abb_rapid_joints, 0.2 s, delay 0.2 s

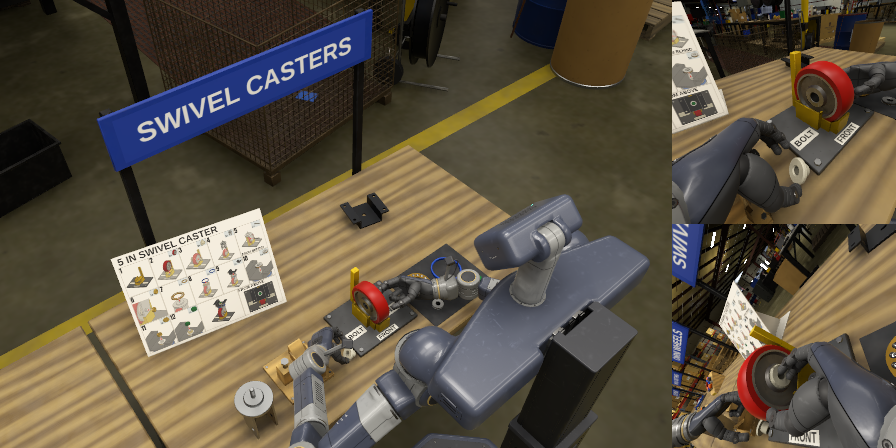R joints 100 28 -124 96 112 -30 5, 424 -23 86, 0 100 -3, 98 0 -21, 48, tips 15 15 124, 24 78 125, 6 78 125, -10 40 66, -21 39 60. L joints 82 71 -118 106 102 -28 -9, 398 164 48, -16 -50 -85, -91 40 -7, 50, tips 15 -15 124, 24 -81 125, 6 -80 125, -10 -40 65, -21 -39 59. Torso joints 573. Base. Camera -303 736 1472, 55 -43 -72, -63 -78 -1
T_ROB_R: MoveAbsJ [99.7,28.2,-123.9,96.5,112.3,-29.7,4.9], vmax, fine, tool0;
T_ROB_R: g_MoveTo 48.1;
T_ROB_R: Set_thumb [14.7,15.1,124.1];
T_ROB_R: Set_index [23.6,78.2,125.5];
T_ROB_R: Set_middle [6.2,78.2,124.9];
T_ROB_R: Set_ring [-9.8,40.1,66.0];
T_ROB_R: Set_little [-21.5,38.6,59.6];
T_ROB_L: MoveAbsJ [82.0,70.7,-118.2,105.5,102.2,-27.8,-9.2], vmax, fine, tool0;
T_ROB_L: g_MoveTo 49.8;
T_ROB_L: Set_thumb [15.2,-15.4,124.0];
T_ROB_L: Set_index [23.5,-80.7,125.0];
T_ROB_L: Set_middle [6.2,-79.7,124.7];
T_ROB_L: Set_ring [-9.8,-40.1,64.9];
T_ROB_L: Set_little [-21.4,-39.1,58.7];
Set_torso [572.5];
Set_base [0.0,0.0,0.0];

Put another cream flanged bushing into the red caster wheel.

T_ROB_R: MoveAbsJ [99.6,28.1,-123.9,96.4,112.3,-29.8,4.9], vmax, fine, tool0;
T_ROB_R: g_MoveTo 48.3;
T_ROB_R: Set_thumb [14.8,15.1,124.1];
T_ROB_R: Set_index [23.2,78.5,125.7];
T_ROB_R: Set_middle [6.1,78.2,125.1];
T_ROB_R: Set_ring [-9.9,40.0,65.5];
T_ROB_R: Set_little [-21.2,38.6,59.7];
T_ROB_L: MoveAbsJ [81.8,70.8,-118.3,105.6,101.8,-27.7,-8.8], vmax, fine, tool0;
T_ROB_L: g_MoveTo 55.2;
T_ROB_L: Set_thumb [15.2,-11.8,124.4];
T_ROB_L: Set_index [23.6,-81.8,125.5];
T_ROB_L: Set_middle [6.2,-82.5,124.4];
T_ROB_L: Set_ring [-10.6,-40.1,65.9];
T_ROB_L: Set_little [-21.4,-39.1,59.7];
Set_base [-0.1,0.0,0.0];
